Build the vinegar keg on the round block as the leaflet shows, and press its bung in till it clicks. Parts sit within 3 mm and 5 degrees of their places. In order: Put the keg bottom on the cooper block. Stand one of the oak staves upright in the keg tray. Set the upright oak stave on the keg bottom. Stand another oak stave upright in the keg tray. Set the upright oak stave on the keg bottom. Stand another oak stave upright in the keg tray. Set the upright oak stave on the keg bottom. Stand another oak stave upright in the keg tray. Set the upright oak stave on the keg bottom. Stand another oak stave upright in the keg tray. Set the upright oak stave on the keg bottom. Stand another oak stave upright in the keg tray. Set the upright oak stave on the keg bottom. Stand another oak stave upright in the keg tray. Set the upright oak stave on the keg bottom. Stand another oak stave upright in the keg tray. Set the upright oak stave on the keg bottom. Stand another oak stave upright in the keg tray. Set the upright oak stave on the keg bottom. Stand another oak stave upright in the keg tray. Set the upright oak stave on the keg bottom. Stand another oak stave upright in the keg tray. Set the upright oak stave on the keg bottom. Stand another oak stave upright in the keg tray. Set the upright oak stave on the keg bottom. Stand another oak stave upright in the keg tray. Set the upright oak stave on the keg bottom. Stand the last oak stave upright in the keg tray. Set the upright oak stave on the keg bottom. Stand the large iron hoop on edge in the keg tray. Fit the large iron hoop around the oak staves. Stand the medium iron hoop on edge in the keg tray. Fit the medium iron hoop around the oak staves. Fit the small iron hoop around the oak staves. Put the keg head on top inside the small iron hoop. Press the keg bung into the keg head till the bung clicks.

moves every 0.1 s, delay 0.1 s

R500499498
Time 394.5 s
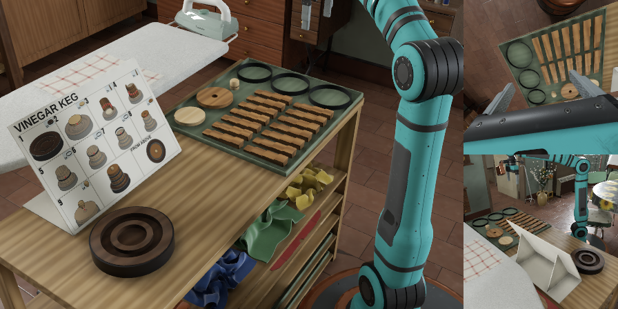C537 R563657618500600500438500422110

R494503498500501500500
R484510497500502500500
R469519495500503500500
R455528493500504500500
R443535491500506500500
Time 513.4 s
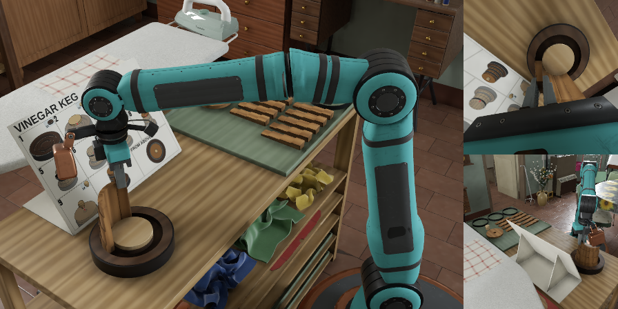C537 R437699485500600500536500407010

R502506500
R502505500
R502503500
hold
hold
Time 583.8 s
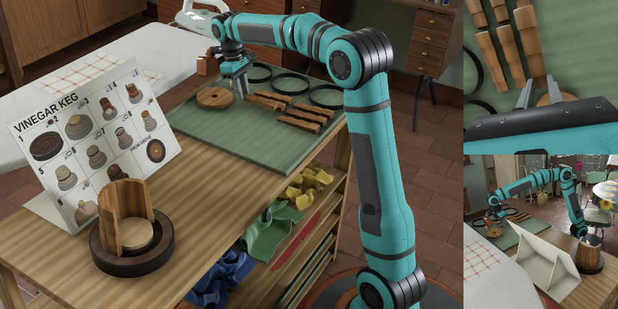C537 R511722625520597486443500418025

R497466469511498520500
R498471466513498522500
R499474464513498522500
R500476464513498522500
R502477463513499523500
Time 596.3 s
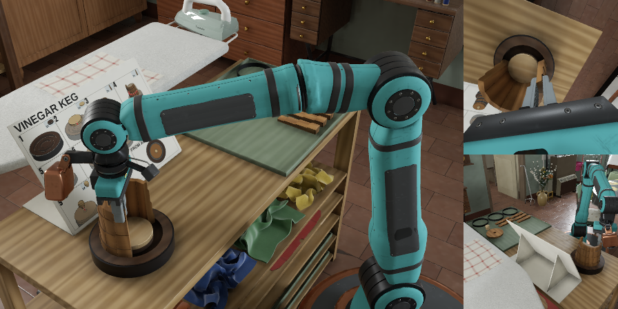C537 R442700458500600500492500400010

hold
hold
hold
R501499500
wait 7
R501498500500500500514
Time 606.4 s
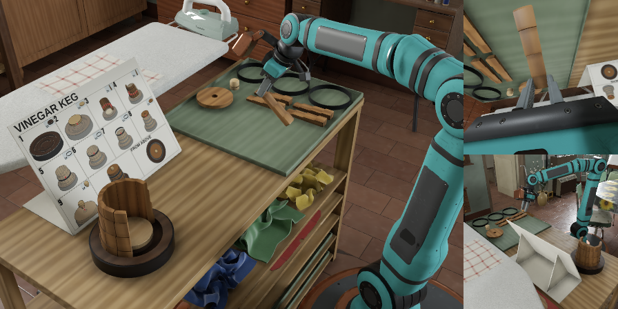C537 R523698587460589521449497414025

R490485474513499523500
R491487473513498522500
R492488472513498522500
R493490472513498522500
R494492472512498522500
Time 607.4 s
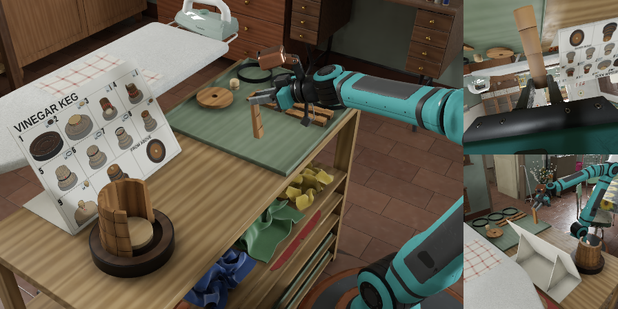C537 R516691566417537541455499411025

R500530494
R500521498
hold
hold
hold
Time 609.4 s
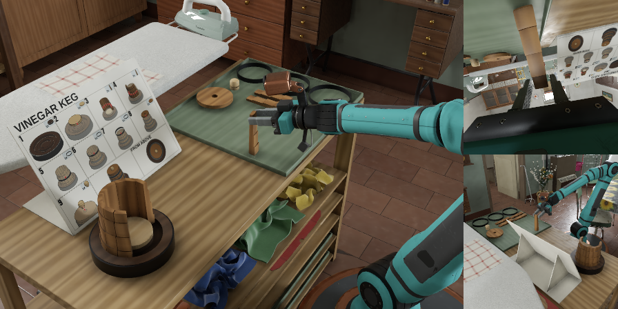C537 R516703563414528543455500411046

hold
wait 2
R500499500502494495500
R500500499505487488500
R500500499508479480500
R500502499509474473500
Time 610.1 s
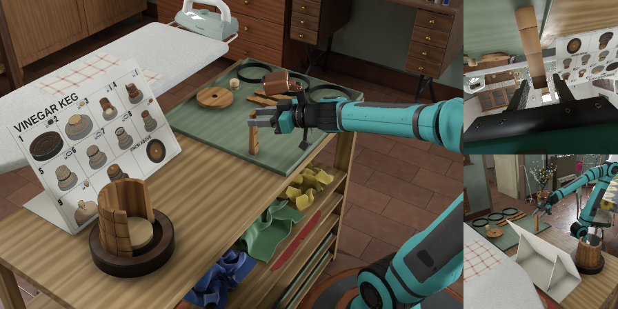C537 R516703563413531539460504408048

R501502499510469469500
R502503500511467465500
R502502500512465464500
R502502500512465463500
R502501500512464463500
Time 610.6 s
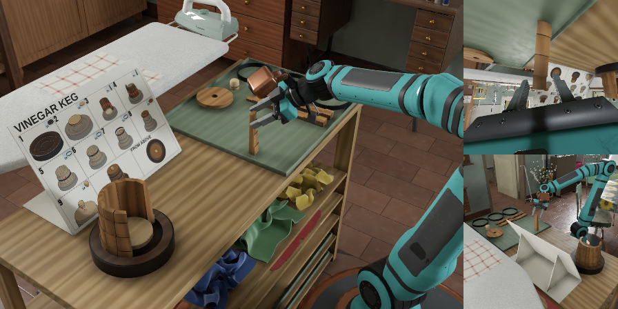C537 R515704563423563511507526404048

R502501500512464463500
R502500500512464464500
R501500500511465464500
R501500500511466466500
R500499501510469468500
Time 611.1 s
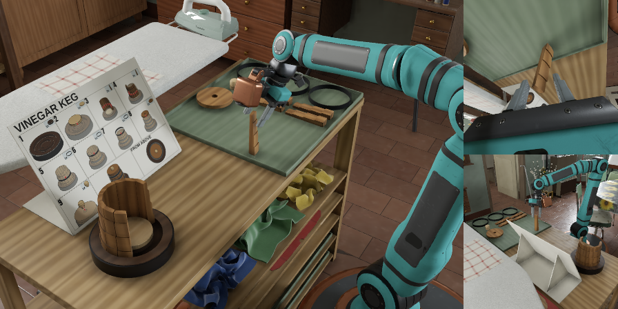C537 R516705563463593496564522426048

R500499500508475474500
R500498500506481480500
R501499499504489488500
R501499499502494494460
R500499499501498498460
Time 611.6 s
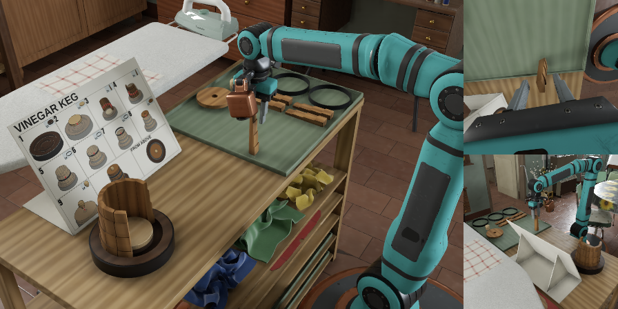C537 R516706563498600500589502454048

R500499499500499499464
R500499499500500500500
hold
hold
R501486499
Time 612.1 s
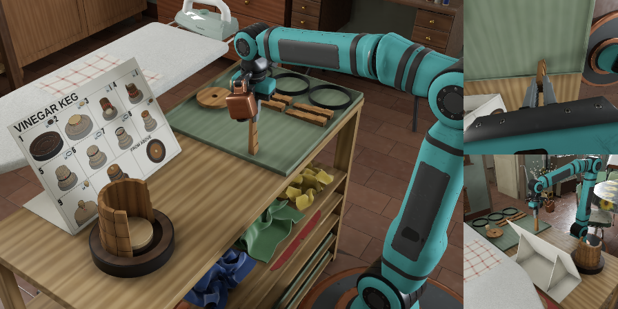C537 R516706563500600500589500455010

R500472499
R498454495500501500500
R494445489500502500500
R485452473500506500500
R475466458500509500500
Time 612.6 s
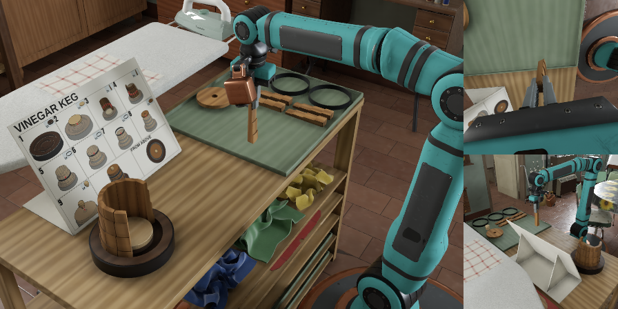C537 R515692561500600500589500454010

R468483446500511500500
R464492440499512500500
R463498438499513501500
R462500437499514501500
R462500437499514501500
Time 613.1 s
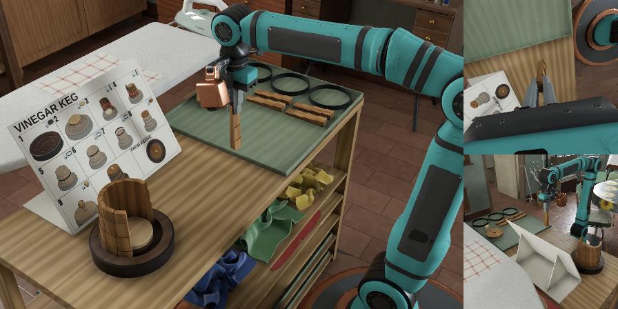C537 R501686540500600501580500440010

R462500437499514501500
R462500437499513501500
R462501437500513500500
R461501437500513500500
R461501437499514501500
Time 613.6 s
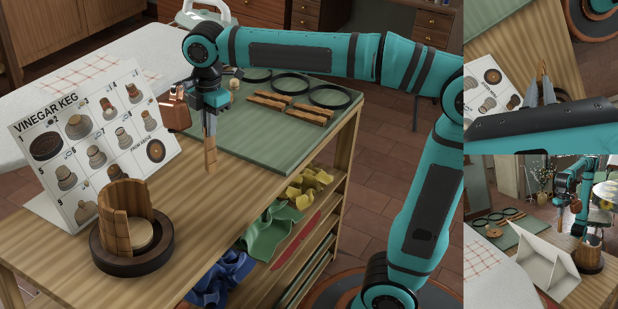C537 R485686515501600501567500426010

R462500437499514501500
R462501437499514501500
R462500437499513501500
R462500437499513501500
R462501437499513500500
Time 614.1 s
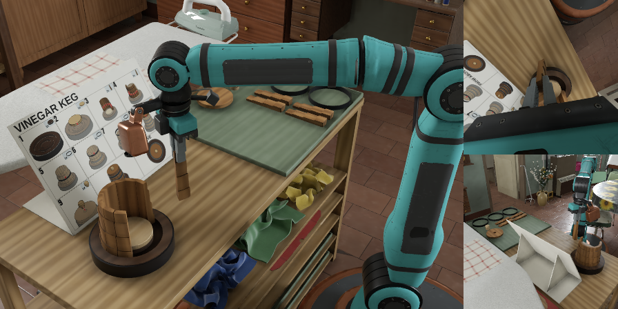C537 R469686490500600501552500414010

R463501439499513500500
R468503446500511500500
R473506455500508501500
R479509464500505501500
R482512471499503501500
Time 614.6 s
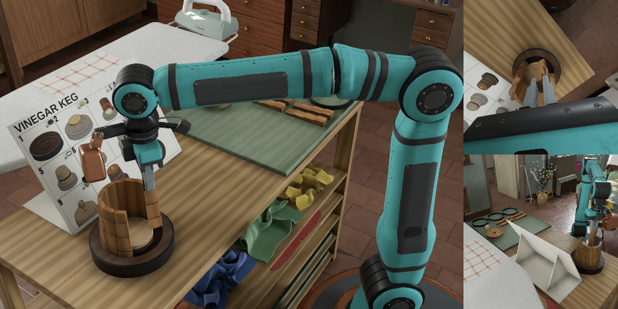C537 R455687468500600501538501407010

R485513475
R488513479
R492509485
hold
hold
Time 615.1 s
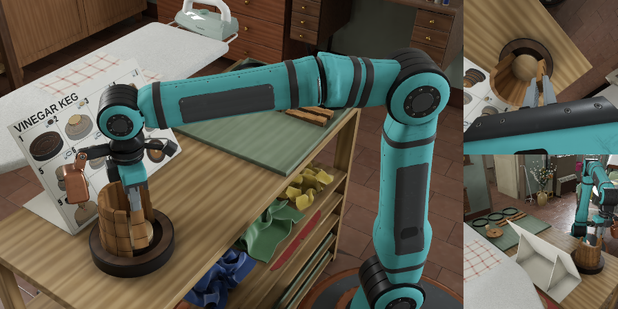C537 R449693459500600500536500407010

R501499500
hold
hold
hold
hold
R502498501
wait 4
R501499500
R500502500
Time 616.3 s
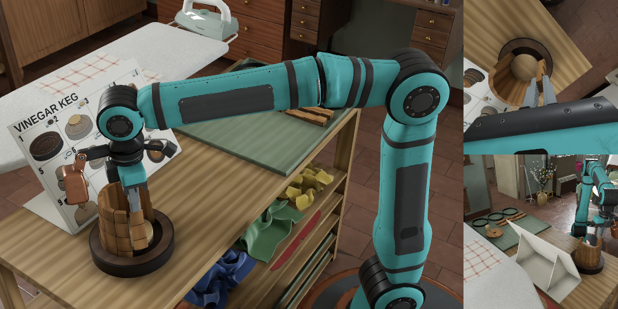C537 R449693459500600500536500407010

R499504500
R498505500
R498505500
R498505500
R498505500
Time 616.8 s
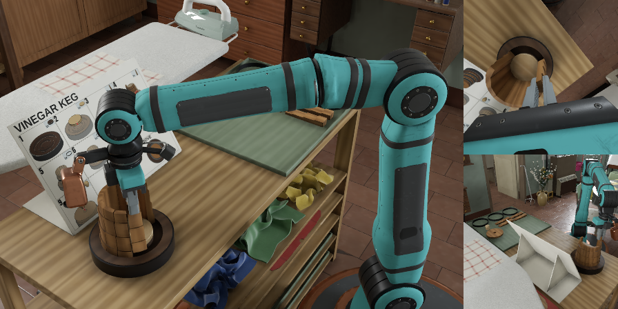C537 R448695459500600500536500407010

R498506500
R499506500
R500506500
R501506500
R501506500
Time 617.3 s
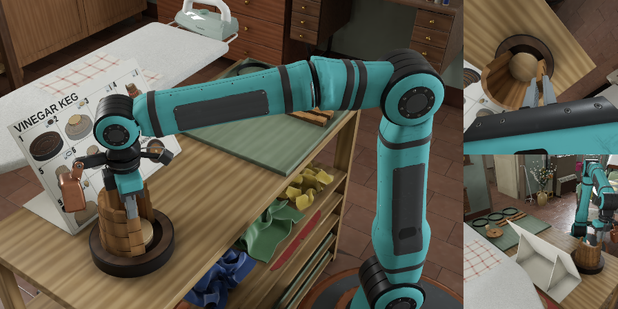C537 R447698459500600500536500407010

R501506500
R501506500
R501505500
R501504500
hold
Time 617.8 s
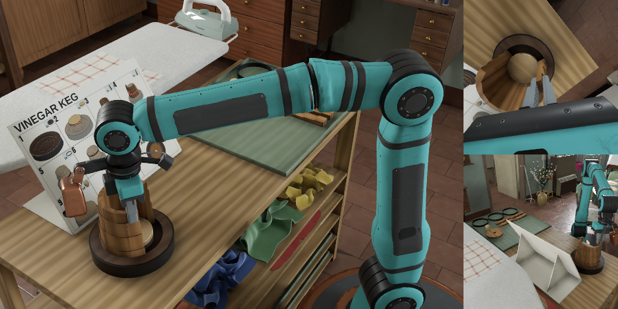C537 R447701459500600500536500407010

hold
R501499500
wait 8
R501499500500500500514
R501499500500500500511
hold
hold
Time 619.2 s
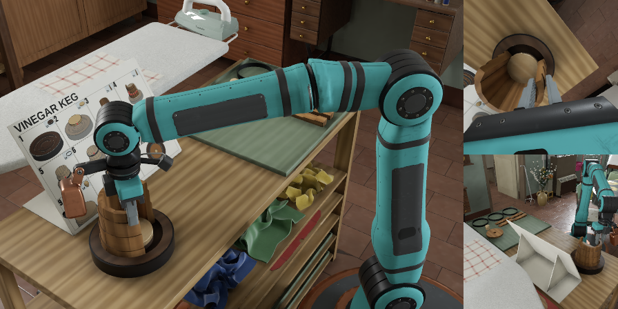C537 R447701459500600500536500407021

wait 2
R502486500
R503474502
R505462509500502500500
R509460520500503499500
R516470540500506498500
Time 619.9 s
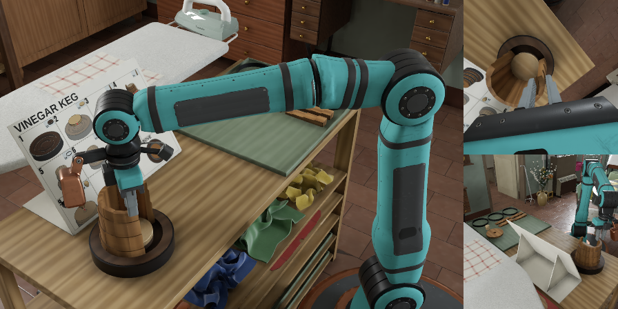C537 R448693460500600500535500406021

R523482558500509497514
R528493571500511497500
R530497576500512497500
R531499578500512496500
R531499578500512496500
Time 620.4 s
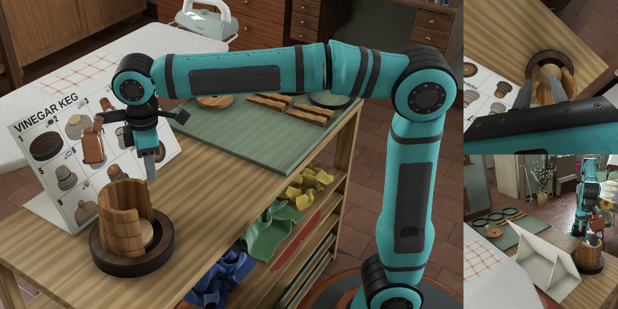C537 R457688485504600499523498403035

R531500579500512496500
R532501579500512496500
R532504579501512496500
R531507578501512496500
R531511578501512496500
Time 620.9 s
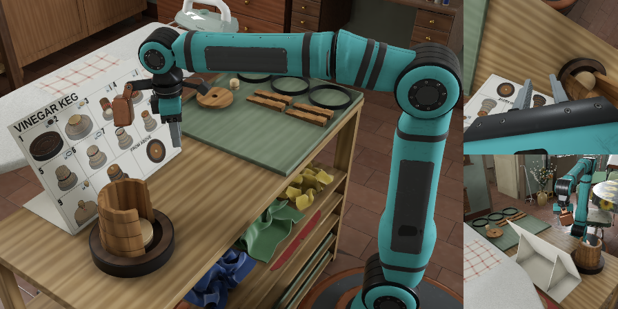C537 R469688516509600497506496400035

R530514577500512496500
R530518577500512496500
R530520576501512496500
R530521576501512496500
R530521576501512496500
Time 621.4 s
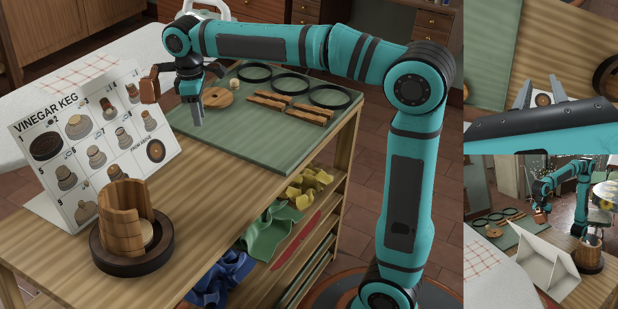C537 R481695547513599494488496401035

R530522576501512496500
R530522576501512496500
R530522575500511496500
R530522576500511496500
R529522576500511496500
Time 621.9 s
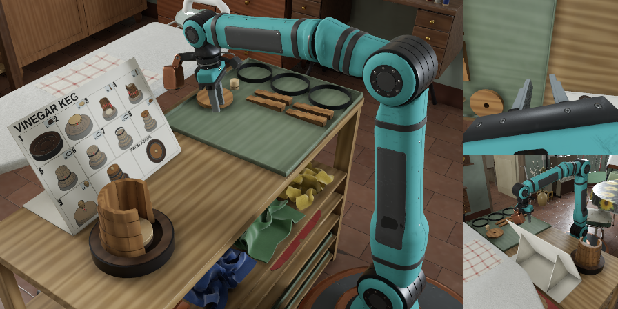C537 R493704577517598491472496404035

R529522576501512497500
R529522575501512496500
R529522575501512496500
R529522575501511496500
R529522574501511496500
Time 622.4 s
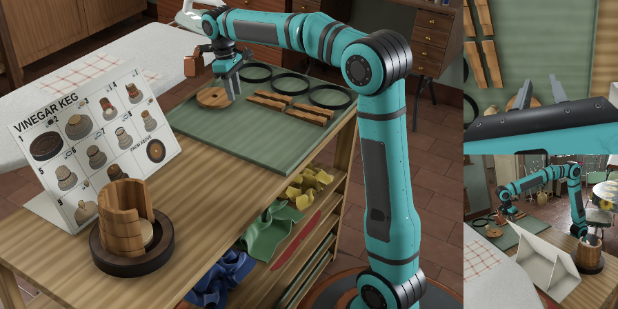C537 R505713608520597487456497410035

R527521570501510497500
R524518562500510497500
R518514548500507497500
R513510534500505498500
R508506520501503498500
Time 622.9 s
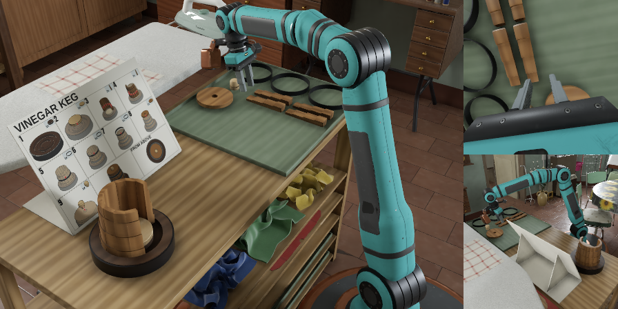C537 R515721633522596484444499417035

R505502511501502499500
hold
hold
R500499500
hold
hold
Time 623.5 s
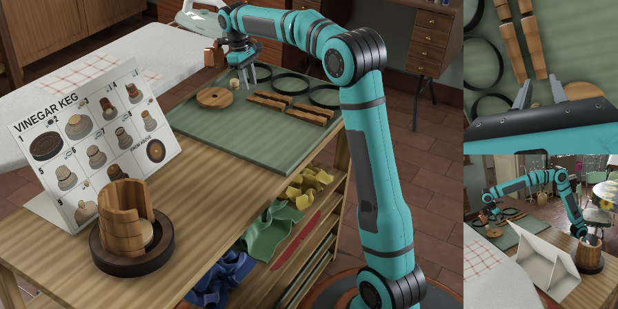C537 R517722638522596484442500418035

hold
hold
hold
hold
R499499497
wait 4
R503506496
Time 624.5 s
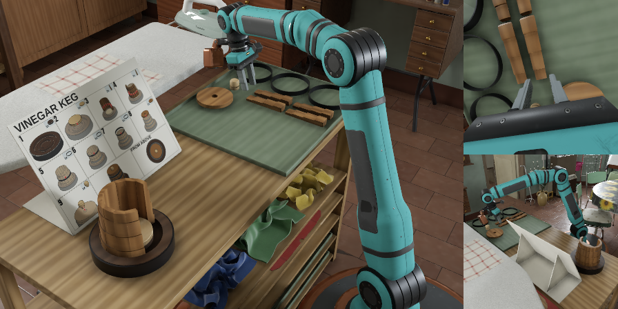C537 R516722637523596484442500418035

R506513494500499500500
R506519494
R505521495
R502520497
R501518498
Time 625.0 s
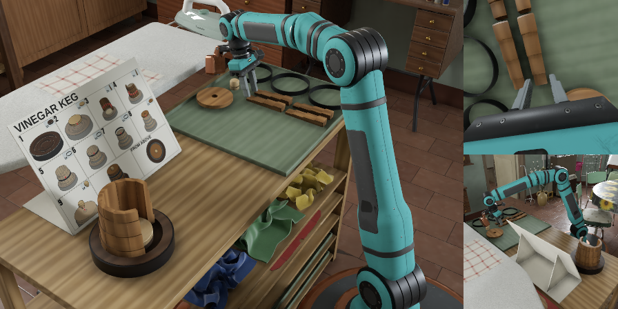C537 R518728636523596484443500418035

R500511499
hold
R500501499
hold
R501499499500500500479
hold
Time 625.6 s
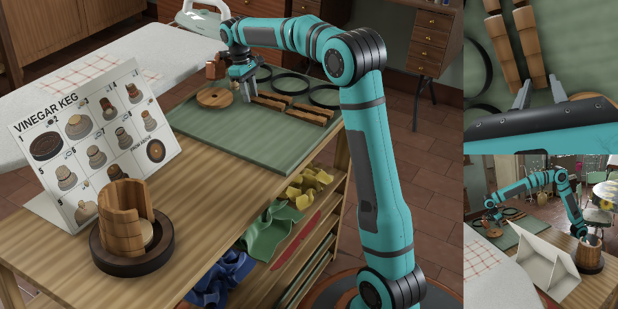C537 R518732636523596484443500418035

hold
hold
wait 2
R500486498
R499472498
R498457495501499502500
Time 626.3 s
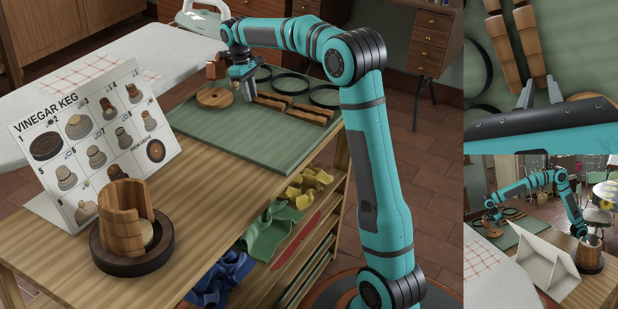C537 R518732636523596484443500418025

R497450490502499505500
R495452480504497511500
R492458470506495516500
R491467463507494520500
R491473460507494522500
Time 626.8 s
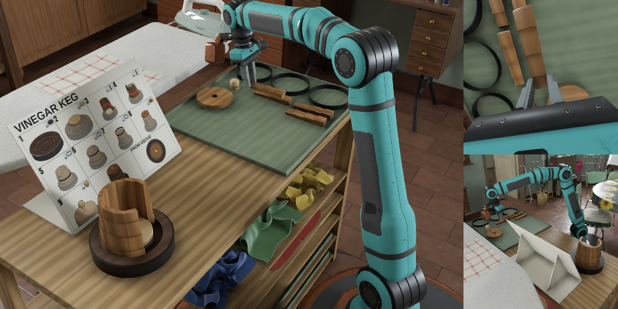C537 R516714629511599489446497416025

R493476460507494523500
R494477459507494523500
R496478458507493523500
R498479457507493523500
R499480457507493523500
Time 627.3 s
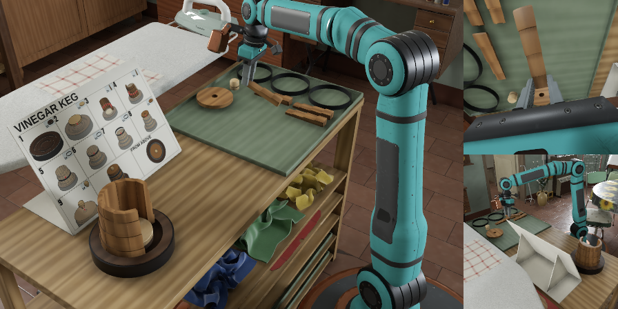C537 R513705615484599498455491411025

R501480457508494523500
R502481457508494523500
R504481457508494523500
R506483457507493523500
R507484457507493523500
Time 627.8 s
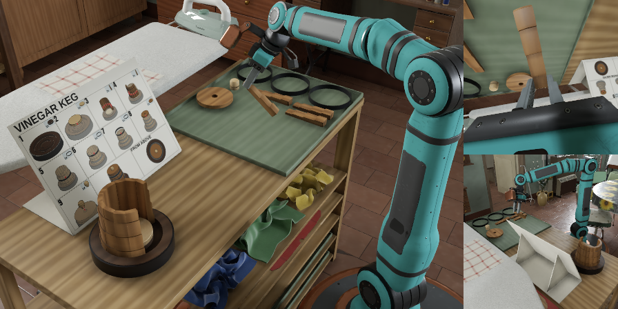C537 R513698598453588506467489406025

R508486457507493523500
R509487457507494523500
R510489457507493522500
R512490457507493522500
R512491457507493522500
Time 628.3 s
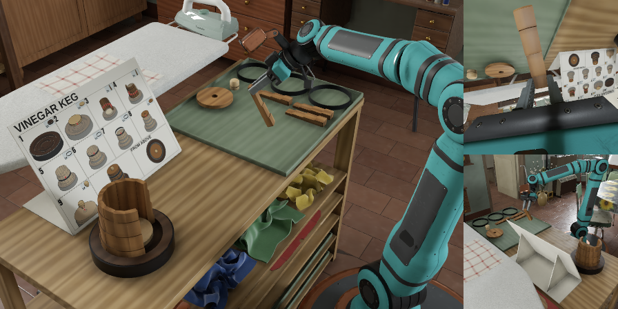C537 R516692581427568509480490403025

R513493457507494523500
R514496458507494523500
R514501459507494522500
R512512465507494519500
R510523473505495515500
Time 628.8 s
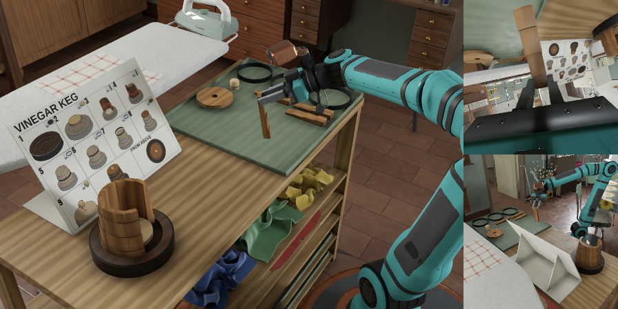C537 R521690564409541507491496400025

R506530483503497509500
R504529492
R502521497
hold
hold
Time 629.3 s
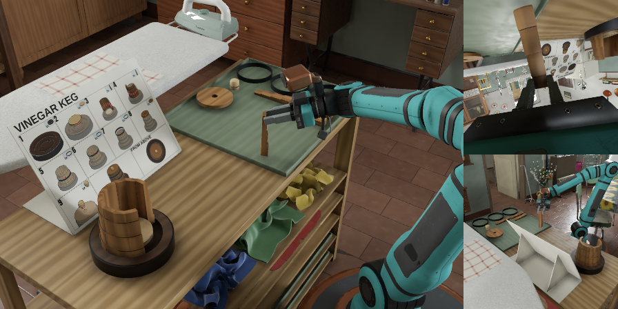C537 R524701557404527505495500400025

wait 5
R501499500
hold
hold
R501502500
R502505500500500499500
R502506500
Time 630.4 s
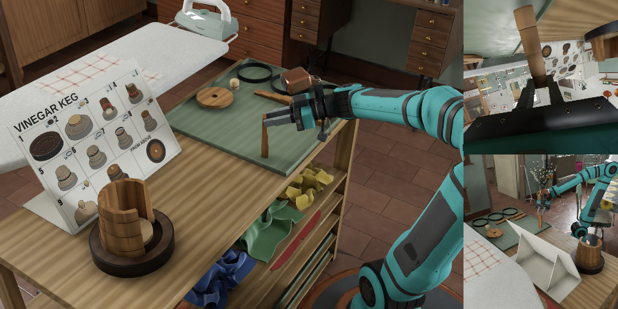C537 R524702557404528505495500400025

R502503500500500499523
hold
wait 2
R500499499
hold
hold
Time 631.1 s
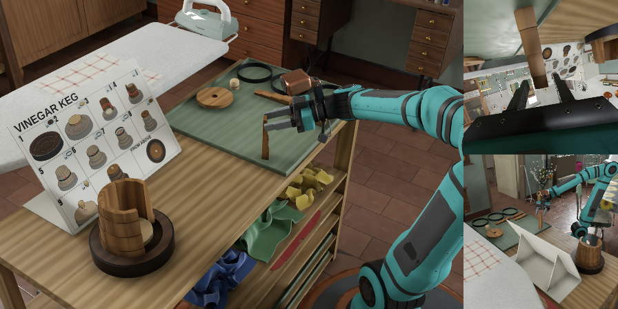C537 R524703557404529505495500400048

hold
R501499500496506496500
R501500500491512491500
R501500499485519486500
R501501499481524482500
R501500500480527481500
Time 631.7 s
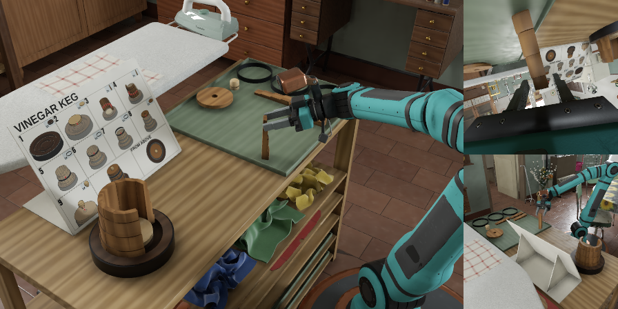C537 R524704557408537511485492401048

R501499501481527482500
R502499501483525483500
R501499501483524484500
R501499501483524484500
R501499501483524484500
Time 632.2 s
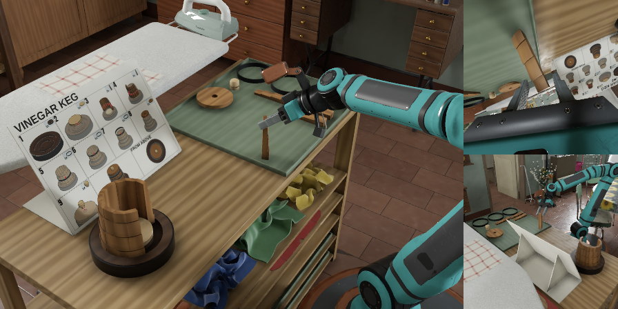C537 R524705557428564526449475418048

R501499500483525483500
R501500500481526481500
R501500500480528480500
R501501500477531478500
R502500500475533476500
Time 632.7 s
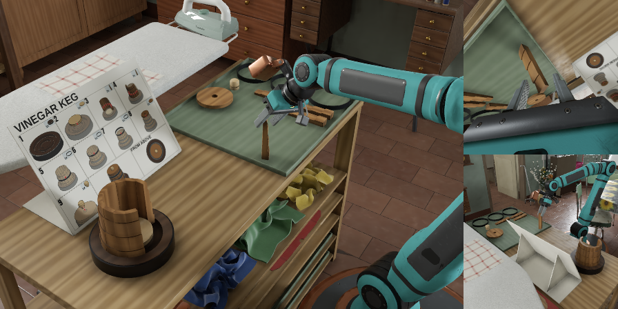C537 R524705557456585527418474448048

R501500500475533476500
R501500500477531477500
R501500499481525482500
R501499498486518486500
R501499498491511492500
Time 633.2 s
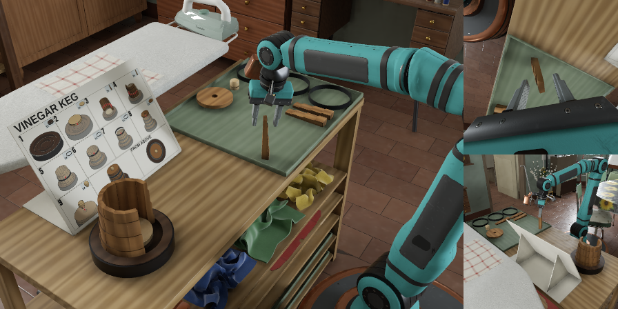C537 R524706557492599508400493495048

R501499498495505496460
R501499499498502498460
R501499499499500499460
R500499499500500500477
hold
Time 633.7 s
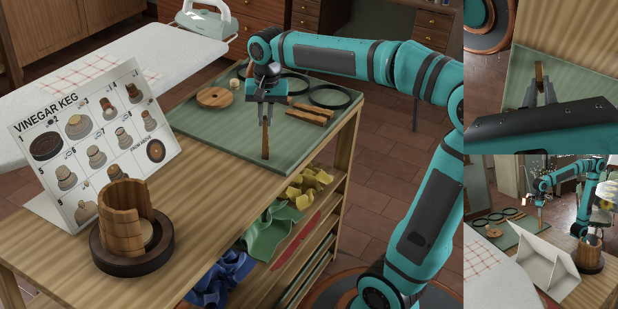C537 R524705557500600500400500505010

hold
hold
hold
R501486499
R500471499
R498453495500501500500
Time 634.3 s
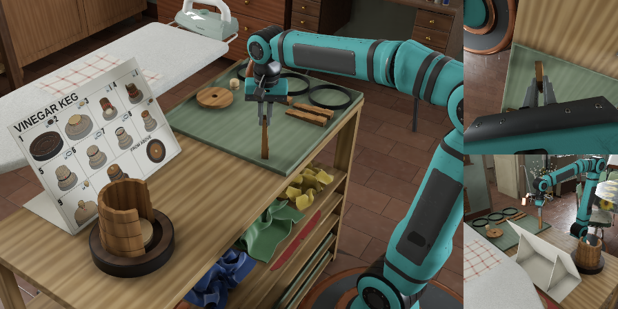C537 R524704557500600500400500505010

R493445488500502500500
R481453473500506500500
R470468459500509500500
R462484447500512500500
R458493442499513500500
